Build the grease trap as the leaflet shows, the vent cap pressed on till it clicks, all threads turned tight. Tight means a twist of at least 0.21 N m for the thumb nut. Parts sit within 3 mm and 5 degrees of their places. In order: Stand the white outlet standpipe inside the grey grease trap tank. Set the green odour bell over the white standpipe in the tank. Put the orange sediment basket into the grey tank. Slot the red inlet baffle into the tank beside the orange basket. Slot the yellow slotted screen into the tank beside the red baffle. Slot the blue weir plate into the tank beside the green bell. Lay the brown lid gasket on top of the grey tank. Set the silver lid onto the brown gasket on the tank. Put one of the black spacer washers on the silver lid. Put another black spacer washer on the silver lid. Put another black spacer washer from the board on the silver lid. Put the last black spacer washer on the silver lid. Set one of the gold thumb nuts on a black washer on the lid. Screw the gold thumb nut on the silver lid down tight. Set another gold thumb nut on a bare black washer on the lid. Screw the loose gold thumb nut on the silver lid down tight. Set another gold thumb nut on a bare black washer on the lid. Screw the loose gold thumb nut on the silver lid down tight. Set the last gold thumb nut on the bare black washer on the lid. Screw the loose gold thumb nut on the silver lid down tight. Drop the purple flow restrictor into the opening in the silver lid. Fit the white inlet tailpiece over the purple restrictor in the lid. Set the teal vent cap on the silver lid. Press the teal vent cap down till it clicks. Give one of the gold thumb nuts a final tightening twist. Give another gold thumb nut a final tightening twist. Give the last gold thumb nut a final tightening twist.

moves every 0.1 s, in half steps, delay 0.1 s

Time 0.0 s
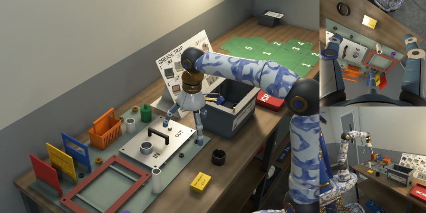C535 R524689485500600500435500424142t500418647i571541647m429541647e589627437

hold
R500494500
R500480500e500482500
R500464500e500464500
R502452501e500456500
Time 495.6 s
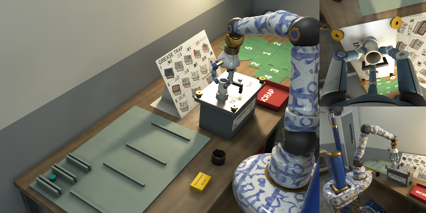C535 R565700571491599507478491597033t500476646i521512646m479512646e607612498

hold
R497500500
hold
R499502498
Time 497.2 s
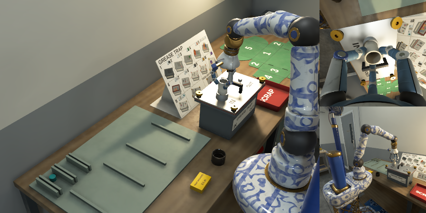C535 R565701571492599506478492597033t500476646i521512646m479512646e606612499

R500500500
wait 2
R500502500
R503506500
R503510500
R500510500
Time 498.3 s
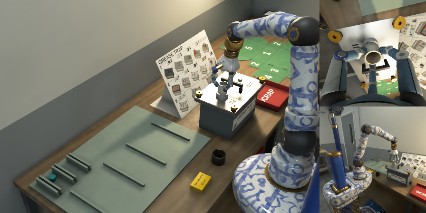C535 R566704571491599507478492597033t500476646i521512646m479512646e606612500

R500500500
hold
hold
hold
hold
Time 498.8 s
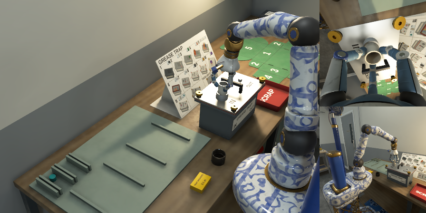C535 R566704571491599507478492597033t500476646i521512646m479512646e606612500

hold
R500500500t500516493i478488489m523489488
Rt500506498i492496497m508496497
Rt500499500i500500501m499500500
Rt500499500i501500500m499500500
Rt500498500i501501500m499500500
Rt500498500i501501500m499501500
Rt500496500i503502500m497502500
Rt500497500
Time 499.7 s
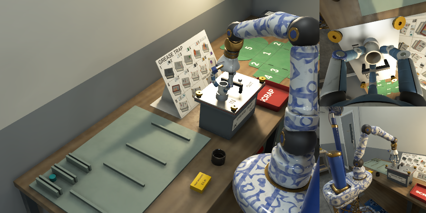C535 R566704571491599507478492597039t500473646i524514647m476514647e606612500

Rm497501500
Rt500499500m498501500
Ri501500500
Rt500499501
hold
Rt500499500
hold
R500494500t500498500i502501500m498501500
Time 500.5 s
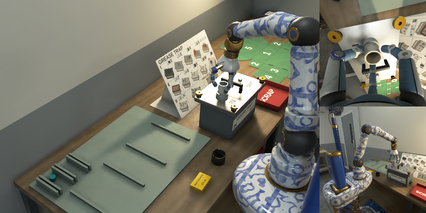C535 R566704571491599507478492597047t500469647i527515647m473516647e606612500

R500472500t500495500i505503500m495503500
R496448501t500495500
R467446501501496502500
R432458504505494504500
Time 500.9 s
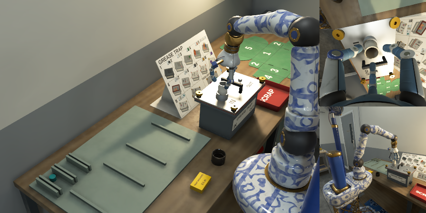C535 R564697571491599507478491597056t500464646i531518647m468518647e606612498

R407480507507490507500
R397494506507488507500
R390498506509490509500
R390500506509490509500
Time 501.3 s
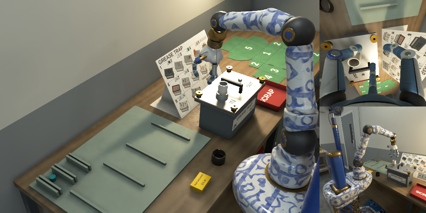C535 R544693573487599511471486595058t500463646i532518647m468519647e602614502

R390500506510488508500
R390500506511488509500
R395500507510490510500
R406500505509490509500
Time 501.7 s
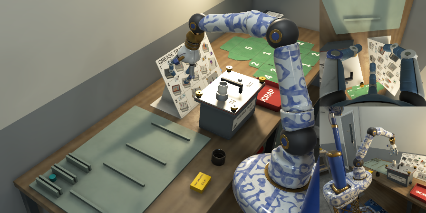C535 R520693574480597516465478591058t500463646i532518647m468519647e594618510

R430500505506492505500
R455500502503496505500
R480500502502498503500
hold
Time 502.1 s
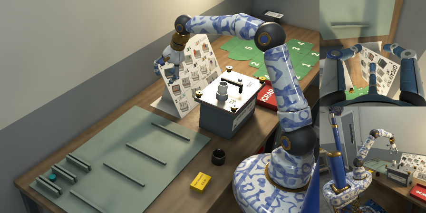C535 R506693575476595518462473588058t500463646i532518647m468519647e586623515

hold
hold
B500502500
B500506500
B500513500
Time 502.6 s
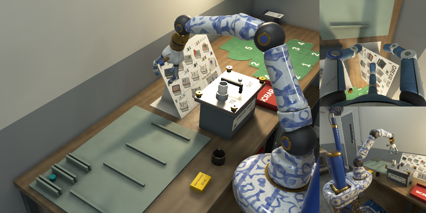C535 R506693575476595519461473588058t500463646i532518647m468519647e586623514

B500520500
B500526500
B500532500
B500537500
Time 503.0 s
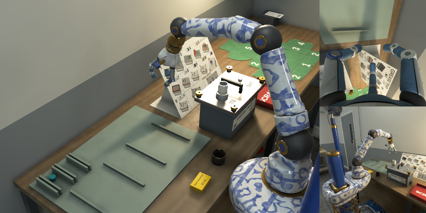C535 R501693569475595519461473588058t500463646i532518647m468519647e581623508

B500542500
B500546500
B500549500
B500553500
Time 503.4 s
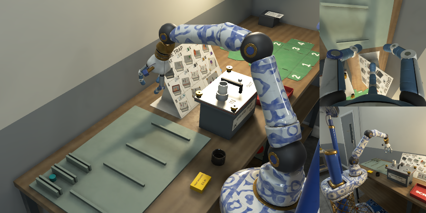C535 R490693555476595519461473588058t500463646i532518647m468519647e570623494

B500555500
B500556500
B500555500
B500553500
